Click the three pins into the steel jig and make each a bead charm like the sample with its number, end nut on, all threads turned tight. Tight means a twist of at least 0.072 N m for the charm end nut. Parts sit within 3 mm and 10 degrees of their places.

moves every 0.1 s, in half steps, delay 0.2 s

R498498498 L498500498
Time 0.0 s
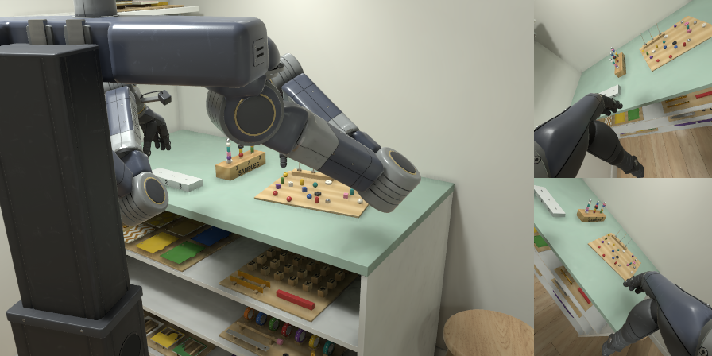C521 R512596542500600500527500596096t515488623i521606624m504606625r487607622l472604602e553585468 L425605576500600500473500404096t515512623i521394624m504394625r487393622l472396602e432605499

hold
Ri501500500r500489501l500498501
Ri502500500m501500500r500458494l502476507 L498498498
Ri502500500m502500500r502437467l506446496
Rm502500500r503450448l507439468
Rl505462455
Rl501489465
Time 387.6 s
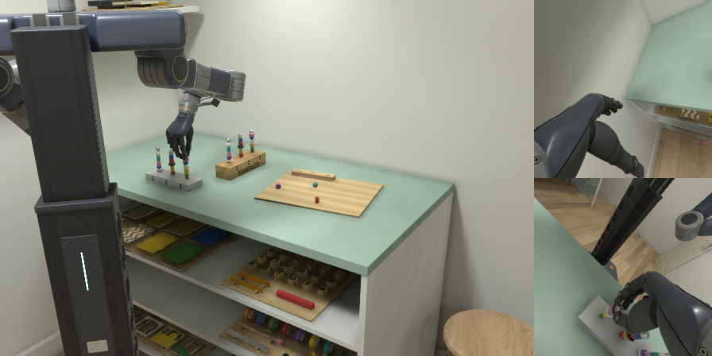C521 R426639677501600500460500408010t515533625i524559626m506558626r490540566l478539560e470573639 L319608662500600500518500402096t515512623i521394624m504394625r487393622l472396602e360608595

Rt502525491i498487496m500493496r500500497
Rt502521492i498488496r500500497l501500497
Rt502516494i498490496m500494497r500500497l501500497
R499500496500512500500r500500497
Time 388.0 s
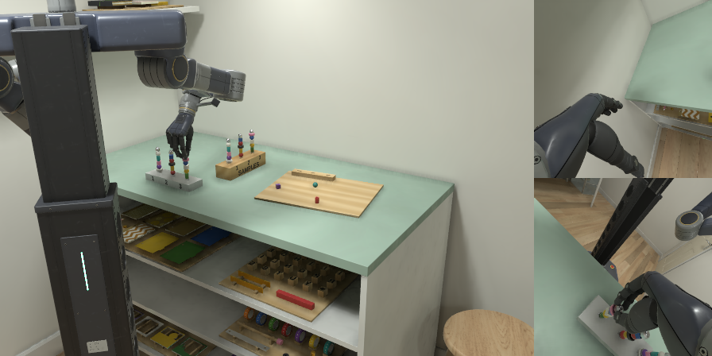C521 R426639677501600500460500408006t515536624i524557626m506557625r490540564l479540558e470573639 L319608662500600500518500402096t515512623i521394624m504394625r487393622l472396602e360608595

R499500496500526502500r500500497l500500498
R499498496502532502500r500501497l500500498
R499498496502534500500
R500498498500534500500t504516495i497491497m499492497r500501497l500501498e522504483
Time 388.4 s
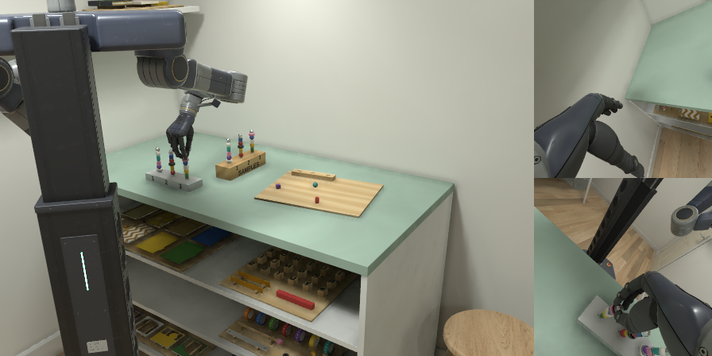C521 R426639677500600500451500413005t514536624i525556626m507557625r490540560l479540555e472575638 L319608662500600500518500402096t515512623i521394624m504394625r487393622l472396602e360608595

R500500498500534500500t505516495l500501498
R500498498500534500500t506517494i497490496r500501498
R499498496500534500500t506518493i497489496l500501499
R499500496500534500500t506519493m500492496r500501499l500501499
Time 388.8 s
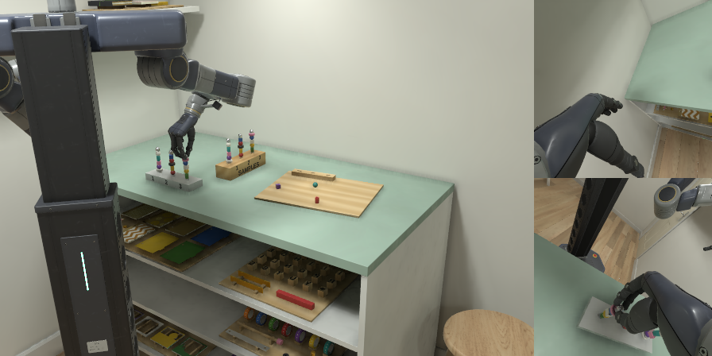C521 R426639677500600500430500428005t513537624i525556626m506557625r490541557l478540552e478577633 L319608662500600500518500402096t515512623i521394624m504394625r487393622l472396602e360608595

R499500496500534500500r499502499
R498498498500534500500t506520492i496488495m500491496e521506475
R498498498500534500500t506521491i496487494m499491495
R500498498502534500500t506522491
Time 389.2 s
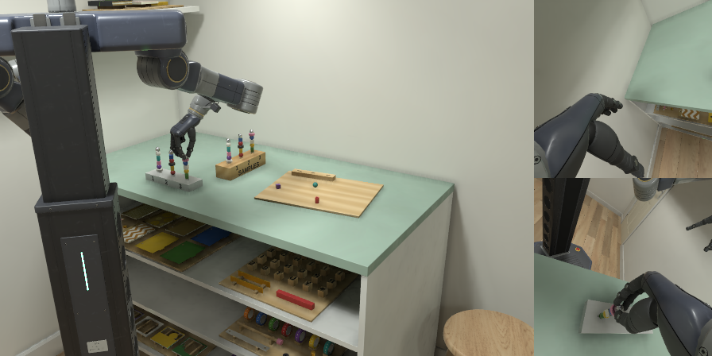C521 R426639676500600500414500449005t514537624i525556626m506557625r490542556l478542551e483580627 L319608662500600500518500402096t515512623i521394624m504394625r487393622l472396602e360608595

R499498496502532500500
R497498496500522500500m500491496
hold
hold
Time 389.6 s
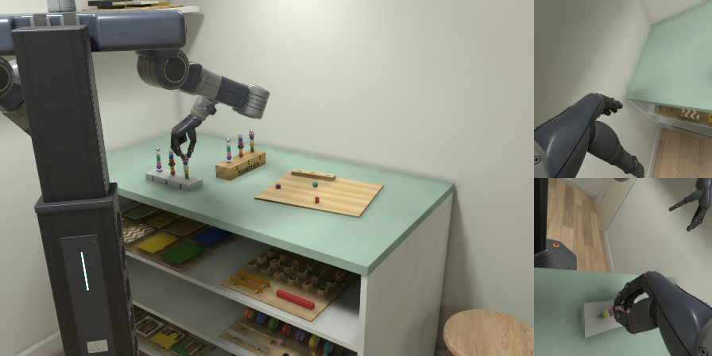C521 R426639676500600501404500473005t514537624i525556625m506556624r489543556l478542551e487582620 L319608662500600500518500402096t515512623i521394624m504394625r487393622l472396602e360608595

Rt505518493i497488496m500492497
Rt502508498i499495499m500497499
Rt500499500i500501500m500501500
Rt500498500i500502500m500502500
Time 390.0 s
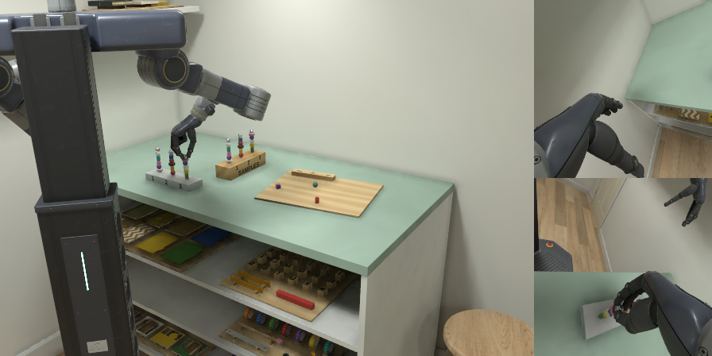C521 R426639676500600500403500476005t515537624i525557626m506556625r489543556l478542551e487582620 L319608662500600500518500402096t515512623i521394624m504394625r487393622l472396602e360608595

Rt500497500i499503500m500503500
Rt500497500i500504500m500504500
Rt500497500m500504500
Ri500503500r500499501l500499501
Ri499502499r500499502l500500503
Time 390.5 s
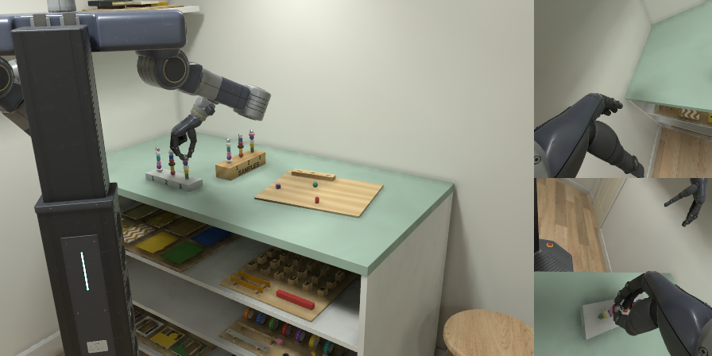C521 R426639676500600500403500476012t515533624i525560626m506560625r489543556l478542551e487582620 L319608662500600500518500402096t515512623i521394624m504394625r487393622l472396602e360608595

Rr500498506l500499503
R500498498i499500500m500501500r500499504l501498506
Rr500499506
Rr500499505l500500503
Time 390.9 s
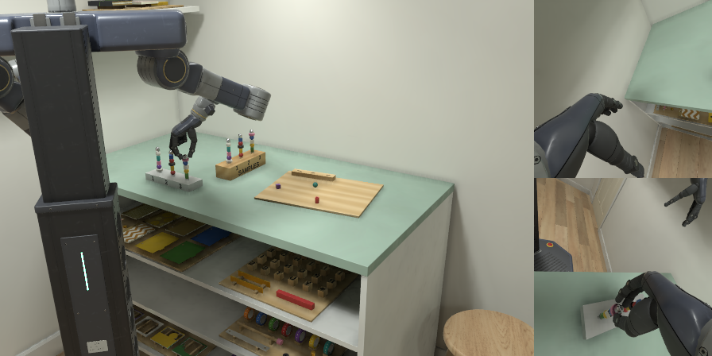C521 R426639676500600500403500476017t515531624i524563625m506562625r490542558l478541553e487582620 L319608662500600500518500402096t515512623i521394624m504394625r487393622l472396602e360608595

Rl501500502
hold
Rt500498500i500502499m500502500r500500501
R498498498500478500500l500500501
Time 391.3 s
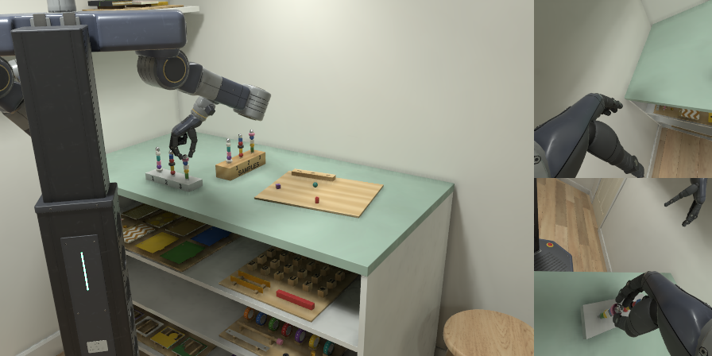C521 R426639676500600500403500476017t515531624i524563626m506563625r490540565l478539559e488582620 L319608662500600500518500402096t515512623i521394624m504394625r487393622l472396602e360608595

R498498498500450500500i500501500e473480547
R498498498500426500500
R498498498500408500500t501503500m500498500e438468574
R496498499500412500500t501505500i500495500m500496500
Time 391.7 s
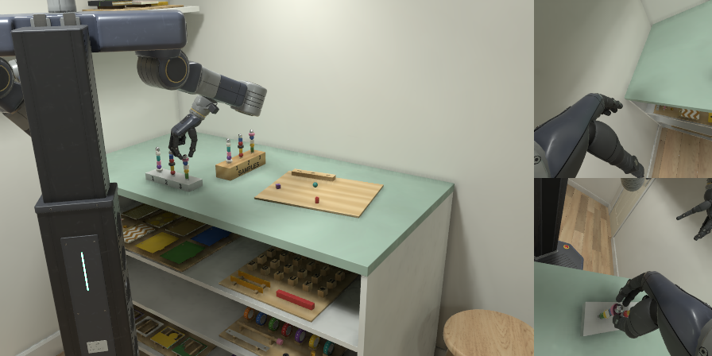C521 R426639676500600500412500452021t514529624i524565625m506565625r490540566l478539560e485580624 L319608662500600500518500402096t515512623i521394624m504394625r487393622l472396602e360609595

R496498499500428498500m500496500
R497498496500456498500t500504500i500495500m500496500
Rt500504500i500495500m500496500
Rt500499500i500494500m500496500
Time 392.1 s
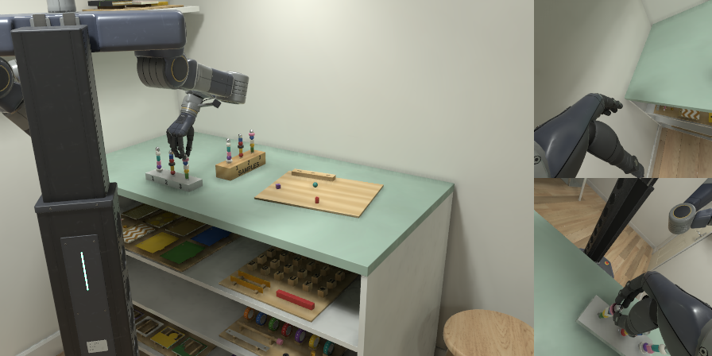C521 R425639677500600500454500411012t515533624i524561626m506561625r490540566l478539560e472575637 L319608662500600500518500402096t515512623i521394624m504394625r487393622l472396602e360609595

Ri500499500m500496501
Rm500495500
Rm500495500
Rt500504499i499497499m500499499
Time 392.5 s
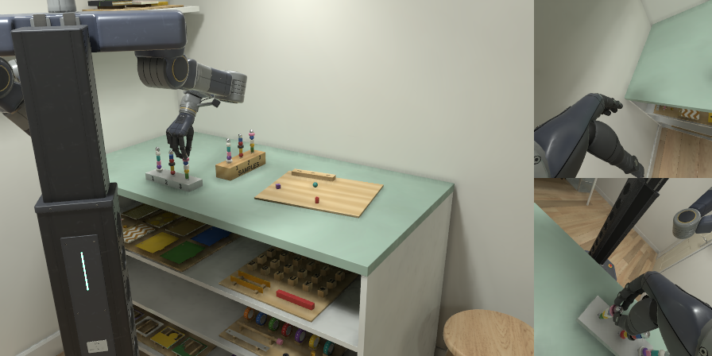C521 R426639676500600500457500410010t515532625i524558626m506556625r490540566l478539560e471574639 L319608662500600500518500402096t515512623i521394624m504394625r487393622l472396602e360609595

Rt501513497i499493498m500496498r500500498l501500498
Rt502521493i498489496m499493496r500500497
Rt502521493m499492496l501500497
Ri498488496m499492496r500500497
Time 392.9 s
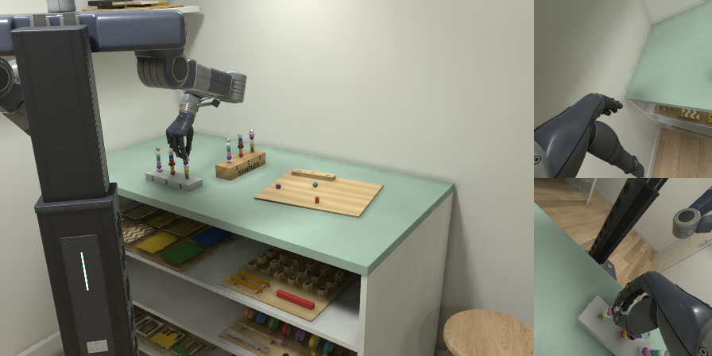C521 R426639677500600500457500410007t515534624i524557626m506554625r490540565l479539559e471574639 L319608662500600500518500402096t515512623i521394624m504394625r487393622l472396602e360609595

R499498496502508500500r500500497l501500497
R499498496502522502500t502520492i497487495e517502489
R500498498500532502500i496485495m500495498r500500497l500501498
R500498498500536500500t503519493i495485494l500500498
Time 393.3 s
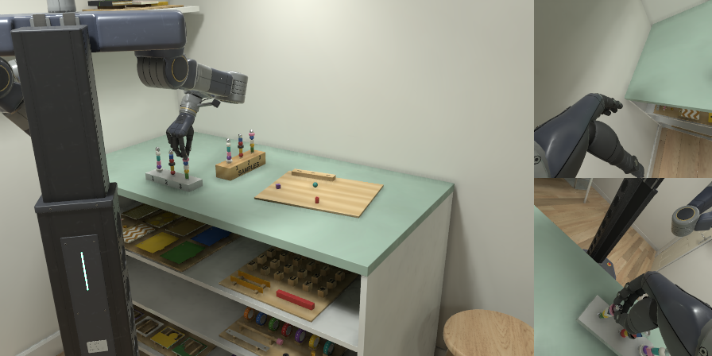C521 R426639677500600501452501412003t515536624i526557626m505551623r490540561l479539555e472575638 L319608662500600500518500402096t515512623i521394624m504394625r487393622l472396602e360609595

R497498496500536500500i495483493m500498499r500501497l500500498
R498498498500536500500i495482493m501502502l500501498
R498500498500536500500e523506478
R498500498500536500500t506517494m501503502r500501498l500501499
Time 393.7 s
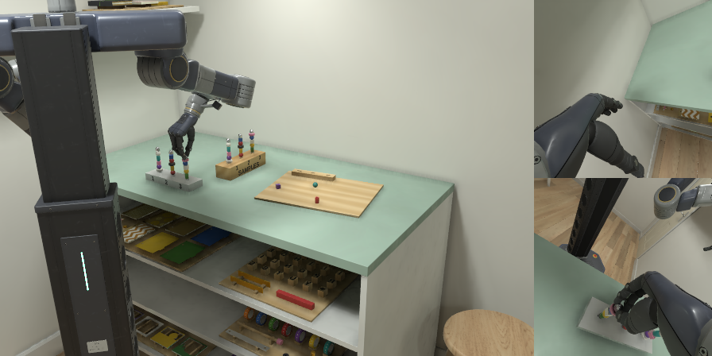C521 R426639676500600500430500428000t513538623i525558626m505546621r490540558l479540553e477577633 L319608662500600500518500402096t515512623i521394624m504394625r487393622l472396602e360608595

R500500498502536500500t507518493m500502501l500501499
R500500498502536500500i494483493r500501499
R500500498500536500500t507519492i493481492m500498500r500502499
R499502496500536500500t505518493i494484494m500494497
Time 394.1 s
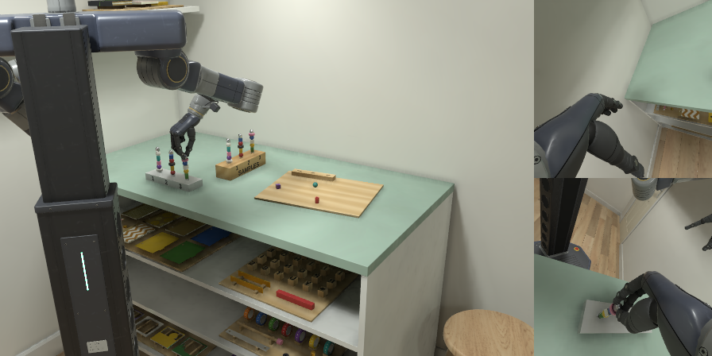C521 R426639677500600501413500450000t512540623i527558627m506548622r490541556l478541551e482579628 L319608662500600500518500402096t515512623i521394624m504394625r487393622l472396602e360609595

R497502496500528500500
R500502498500514500500i497481493m500497498
Re502496500
R497502496
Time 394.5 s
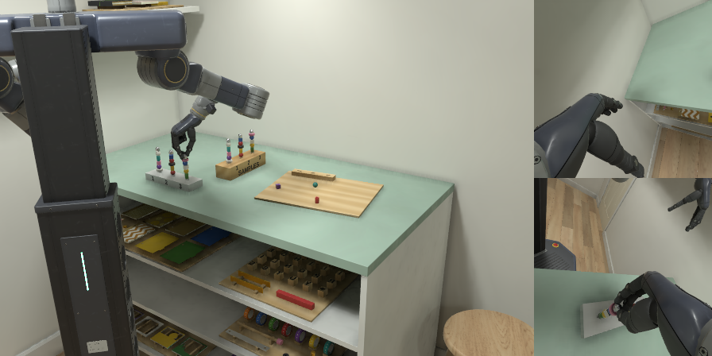C521 R426639677500600500404500471000t511541623i525559627m506546622r490543556l478542551e486582621 L319608662500600500518500402096t515512623i521394624m504394625r487393622l472396602e360609595

hold
hold
R500498498500500500500
hold
hold
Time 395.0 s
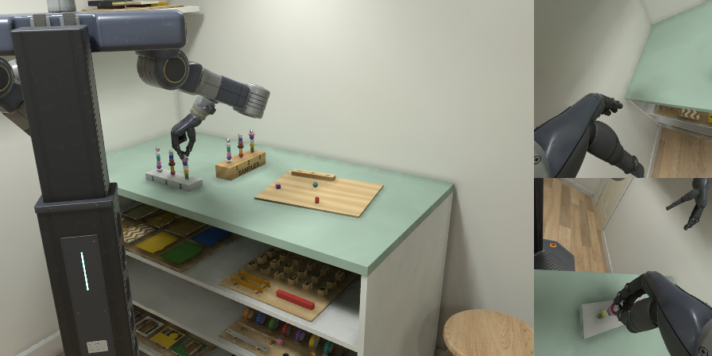C521 R426639677500600500404500472000t511541623i526559627m506547622r490543556l478542551e487581621 L319608662500600500518500402096t515512623i521394624m504394625r487393622l472396602e360608595

hold
Rt505514495i496486495m499497499
Rt502505499i499495499m500499500
Rt500499500i500501500m500502500
Rt501497499i500502499m500504500
Rt501495499i499503499m500506500
Rt500494499i499504500m500507501
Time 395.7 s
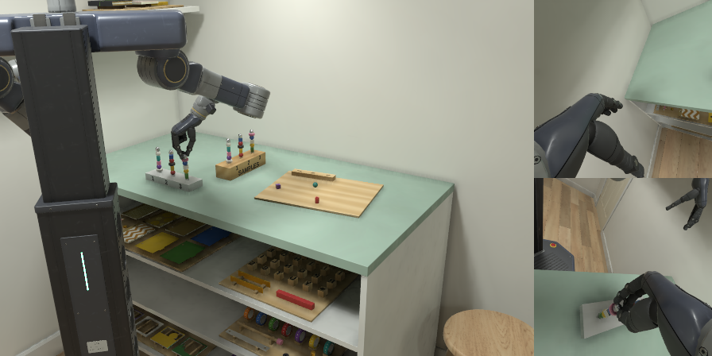C521 R426639677500600500404500472000t511540623i526560628m506547622r490543556l478542551e487581621 L319608662500600500518500402096t515512623i521394624m504394625r487393622l472396602e360608595

Rt502492501i499505499m501515503r500498504l501498502
Rt502495501i499502499m501516503l501498505
Rt503497502i499499499m500511503r500498507l501498505
Rm500502501r500500504l500499502
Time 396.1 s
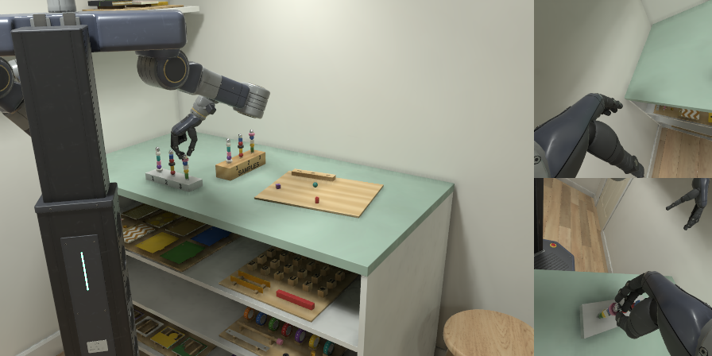C521 R426639677500600500404500472012t512533622i525565627m506556623r490543557l478541552e487581621 L319608662500600500518500402096t515512623i521394624m504394625r487393622l472396602e360608595

Rr500500504l500500502
Ri500499500l500500502
Rm500499500
R497498496500494500500t500499500i500501500r500500502l500500502
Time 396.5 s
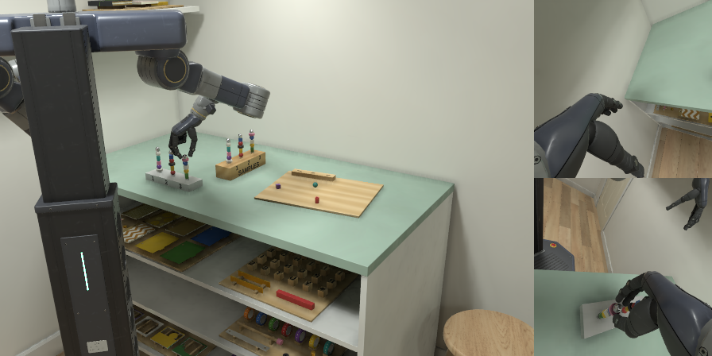C521 R426639677500600500404500472019t515530624i524564626m506565626r490541564l479539557e487581621 L319608662500600500518500402096t515512623i521394624m504394625r487393622l472396602e360608595

R497502496500470500500
R498504498502444498500r500499501
R498502498502422498500m500501500e447472568
R497500496500408498500t500504500i500494500m500495500
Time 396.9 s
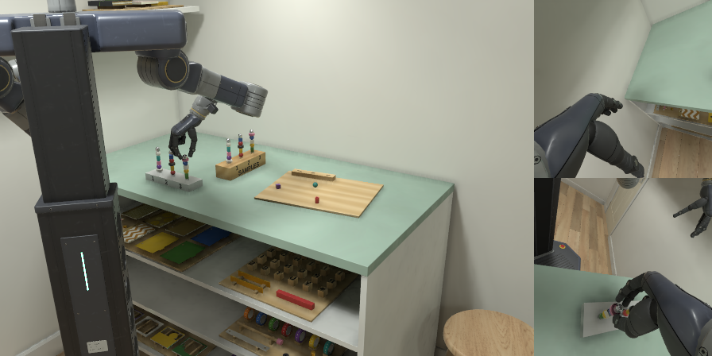C521 R426639677500600500410500457020t515529624i524565626m506564626r490541566l478539559e485581623 L319608662500600500518500402096t515512623i521394624m504394625r487393622l472396602e360608595

R495498497500416500500t500505500
R495498497500434500500i500493500m500494500e448478544
R499498496500462498500t500504500i500493499m500494499
Rt500499500i499498499m500494500
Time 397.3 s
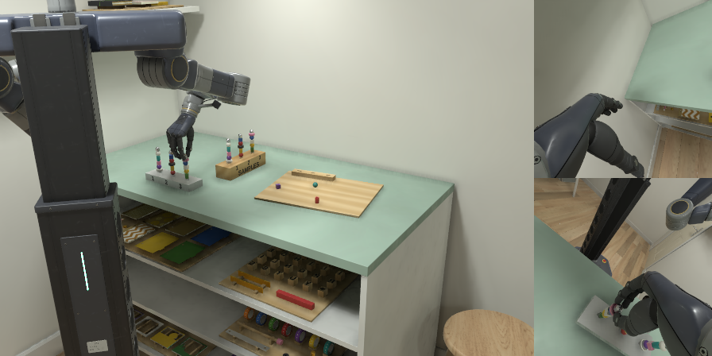C521 R425640677500600501452500412012t515533624i524560626m506560626r490540566l478539559e473575636 L319608662500600500518500402096t515512623i521394624m504394625r487393622l472396602e360609595

Ri499499499m500497500
R500498498500500500500t501510497i499495498m500497498r500500499
Rt502518495i498491498m499494496r500500497l501500497
Rt502518494i498490497
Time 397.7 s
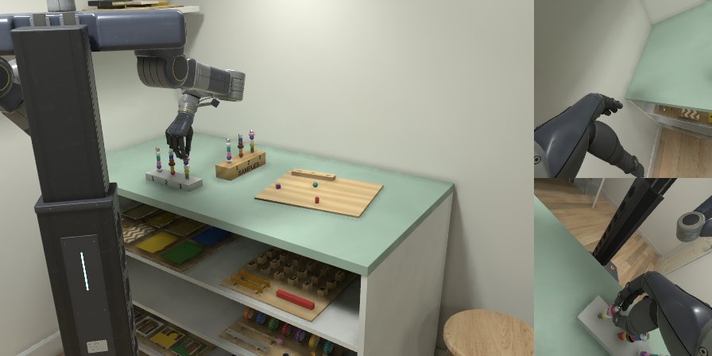C521 R425640676500600500462500408011t515531625i524557625m507556626r490540566l478539559e470573639 L319608662500600500518500402096t515512623i521394624m504394625r487393622l472396602e360608595

Rt502516495m499494497r500500497
Ri497486495r500500497l501501498
R498498498500502500500t503515495l501501498
R500498498500516500500t503516495i497485495m500499500r500500497l500500498
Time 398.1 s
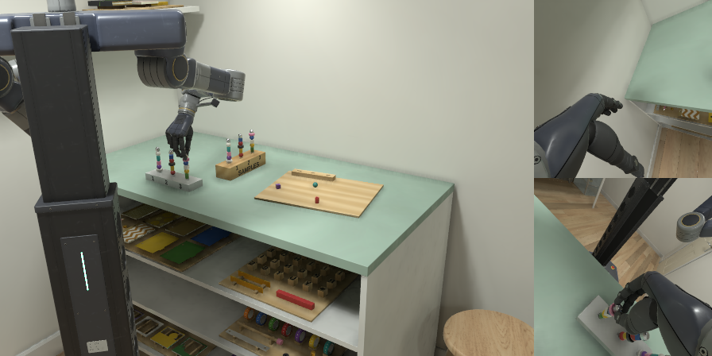C521 R425639676500600500462500408004t514536624i524558626m506551623r491540562l479539556e470573639 L319608662500600500518500402096t515512623i521394624m504394625r487393622l472396602e360608595

R500498498502530500500l500500498
R500498498502534500500t504517494i497485494r499500497l500500498
R500500498500536500500t505517494m500498499r499501498l500501498
R500500500500536500500t506517494e523508480
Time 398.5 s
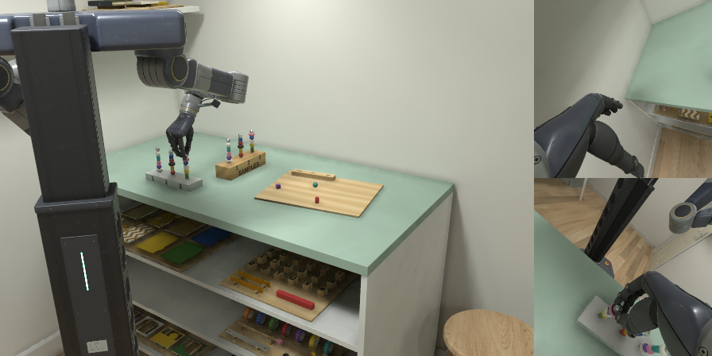C521 R425639677500600500451500413003t513536624i524557626m505551623r491540559l479540554e472574638 L319608662500600500518500402096t515512623i521394624m504394625r487393622l472396602e360608595

R500498500500536500500i497485494m500497499r500501499l500501499
R500498498500536502500t507517494r500501499l500501499
R500498498502536502500t507514495i497487495m500498499
R500498498502536500500t508514495r500501499
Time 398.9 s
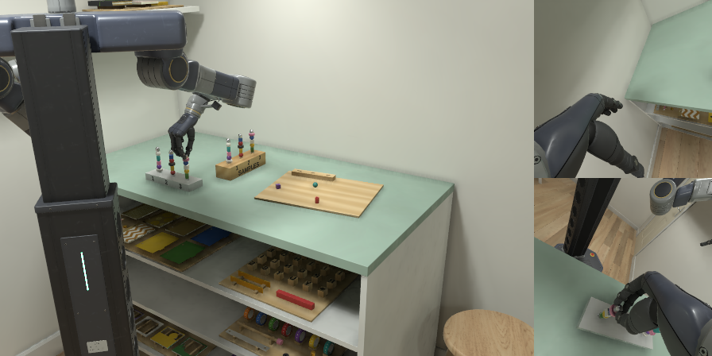C521 R426639677500600500427500432003t512536624i525556626m505551623r490541557l478541552e478577633 L319608662500600500518500402096t515512623i521394624m504394625r487393622l472396602e360609595

R499498496500536500500r500502499e522506474
R499498496500536500500i495486494
R500498498500534500500
R500498498500520500500
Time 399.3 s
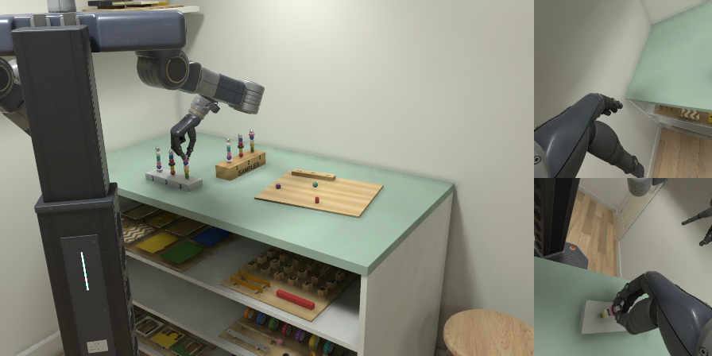C521 R426640677500600500411500455002t512536624i526556626m505551623r490542556l478542551e483579627 L319608662500600500518500402096t515512623i521394624m504394625r487393622l472396602e360609595

R500498498502506500500
Rt508515495m501500500
hold
hold
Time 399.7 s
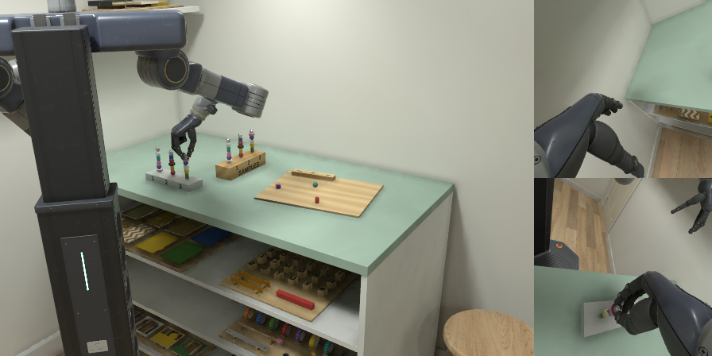C521 R426640677500600500406500467003t513536624i524557626m505551623r490543556l478542551e486581623 L319608662500600500518500402096t515512623i521394624m504394625r487393622l472396602e360609595

hold
hold
R502498498
hold
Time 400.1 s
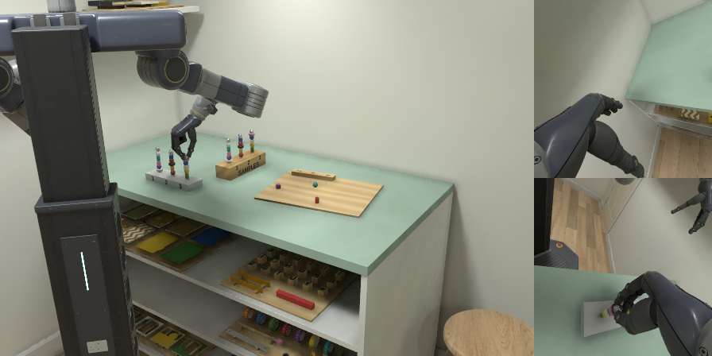C521 R426640677500600500406500466004t514535624i524557626m506551623r490543556l478542551e486581623 L319608662500600500518500402096t515512623i521394624m504394625r487393622l472396602e360609595

hold
hold
Rt503507498i498492497
Rt499500500i500499500
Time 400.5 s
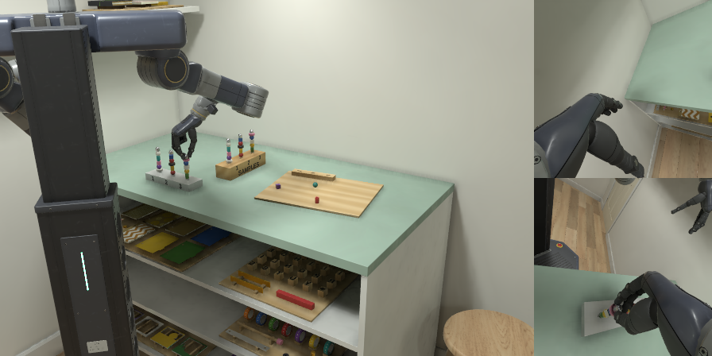C521 R426640677500600500406500466004t514535624i524557626m506551623r490543556l478542551e486581622 L319608662500600500518500402096t515512623i521394624m504394625r487393622l472396602e360609595

Rt500498500i500501500m500502500
Rt500497500i500502500m500503500
Rt501497499i499503499m500505500
Rt501496500i500506499m500509501r500499502l500499501
Rt501498500i499504499m500510502r500497503l501497503
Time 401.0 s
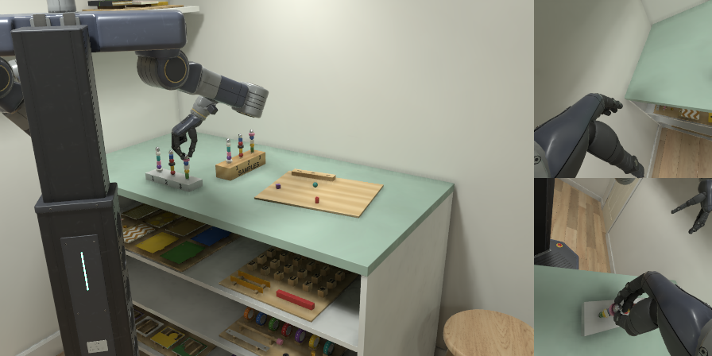C521 R426639677500600500406500466009t514533624i524560627m506553623r490543556l478542551e486581622 L319608662500600500518500402096t515512623i521394624m504394625r487393622l472396602e360609595

Ri500502500m500507502r500498506l501498505
Ri500499500m500503501r500499504
hold
Rr500500502l500500502
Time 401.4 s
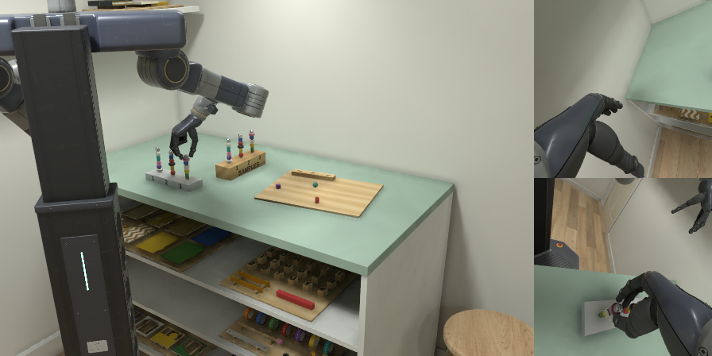C521 R426639677500600500406500466019t515530624i524564626m506563625r490540561l479539555e486581622 L319608662500600500518500402096t515512623i521394624m504394625r487393622l472396602e360609595

hold
Rr500500502l500500502
R497498496500486500500t500499500i500501500m500502500r500500502l500500502
R497498496500458500500r500500502
R498498498500432500500r500500502e456472559
R498498498500412498500
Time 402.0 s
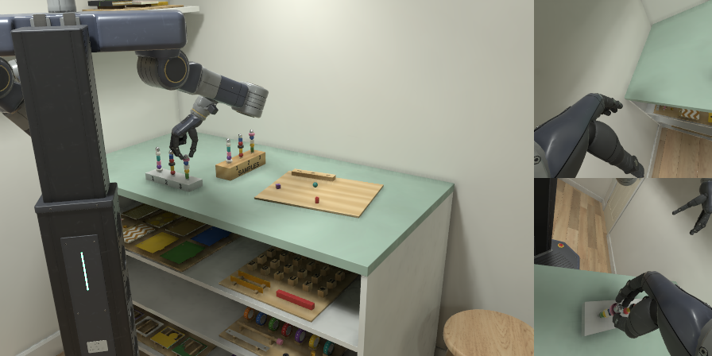C521 R426639677500600500407500462019t515530624i524564626m506564625r490540564l479539558e485581623 L319608662500600500518500402096t515512623i521394624m504394625r487393622l472396602e360609595

R498498498500410498500t500504500i500494500m500496500
R497498496500422500500
R499498496500448500500i500494499m500495500e462480532
R499498496500478498500t500503500i500493499m500495500
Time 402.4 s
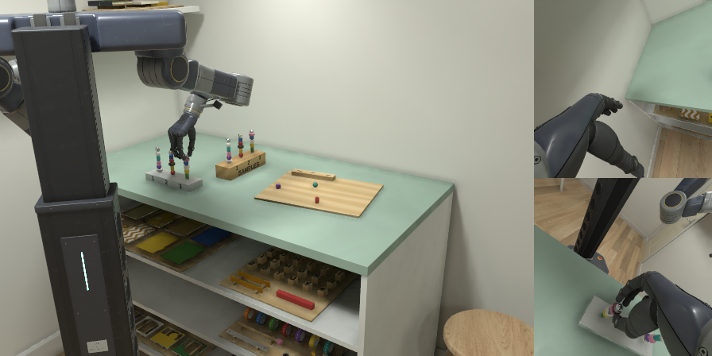C521 R426639677500600500445500416019t515530624i524563626m506564625r490540566l478539559e474575636 L319608662500600500518500402096t515512623i521394624m504394625r487393622l472396602e360609595

Rt500503500i500499500m500495500
R500498498500500500500t500499500m500495500
Rt501504499i499498499m500498499
Rt501507498i499495499m500497498r500500498l501500499
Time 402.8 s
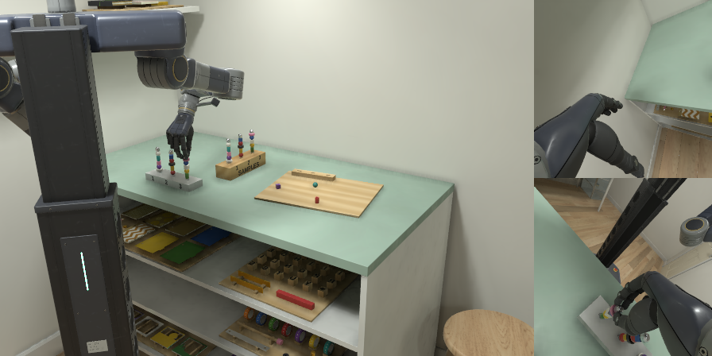C521 R426639676500600500467500406010t515533624i524557626m506558625r490540566l478539559e469573640 L319608662500600500518500402096t515512623i521394624m504394625r487393622l472396602e360609595

Rr500500497l501501498
Rt500508498i499495499m500497499l501500497
Rt501509498i499494498r500500497
Rt501510497i498493497m499496498r500500497l500500498
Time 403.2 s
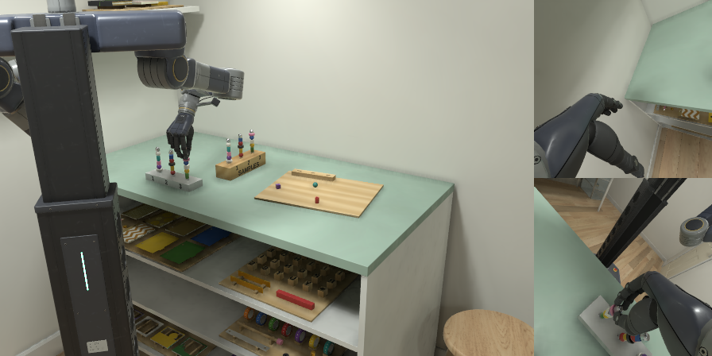C521 R426639677500600500467500406008t515534624i524557626m507557625r490540564l479539558e469573640 L319608662500600500518500402096t515512623i521394624m504394625r487393622l472396602e360609595

R497498496500510500500t501511497i498492497m499495498r500500497l500500498
R497498496500524500500t502513496r500500497l500501498
R497500496502534500500t502514496i498492497m500495498r500501498l500501498
R499500496502536500500t503515495i498491497m500495498r500501498l500501498
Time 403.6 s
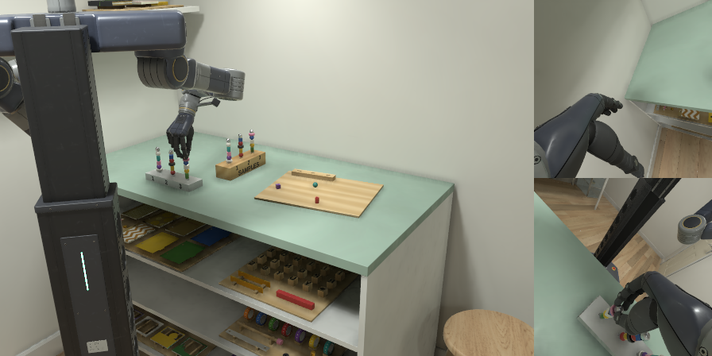C521 R426639677500600500461500408007t514534624i524556625m506556625r490540560l479539555e470573640 L319608662500600500518500402096t515512623i521394624m504394625r487393622l472396602e360609595

R500498498500536500500t504516495i498490497m500494498
R498498498500536502500t504516494i498490496m500493497r499501498l500501498
R497500496500536502500t505517494i498490496e523508478
R499500496500536500500t505518494
